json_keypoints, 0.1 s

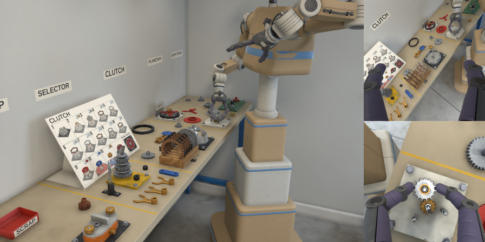R 227 -148 913, 11 47 -87, 97 -23 0, 33, tips 0 -25 146, 0 25 146. L 248 386 1342, 36 -77 -53, -92 -21 -32, 126, tips 0 75 146, 0 -74 147. Base. Camera 633 1641 1511, -10 -94 -32, -99 11 0
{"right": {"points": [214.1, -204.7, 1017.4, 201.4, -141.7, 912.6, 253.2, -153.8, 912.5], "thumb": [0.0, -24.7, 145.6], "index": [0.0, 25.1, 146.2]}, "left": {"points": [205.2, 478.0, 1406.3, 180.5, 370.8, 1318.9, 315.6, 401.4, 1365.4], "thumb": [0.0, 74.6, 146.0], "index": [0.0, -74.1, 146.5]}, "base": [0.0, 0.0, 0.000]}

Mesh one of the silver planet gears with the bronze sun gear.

{"right": {"points": [213.9, -204.5, 1012.4, 208.5, -143.2, 907.6, 245.9, -152.0, 907.6], "thumb": [0.0, -9.2, 140.6], "index": [0.0, 2.3, 138.2]}, "left": {"points": [205.4, 478.0, 1406.2, 180.7, 370.7, 1319.0, 315.8, 401.3, 1365.3]}, "base": [0.0, -0.1, 0.000]}
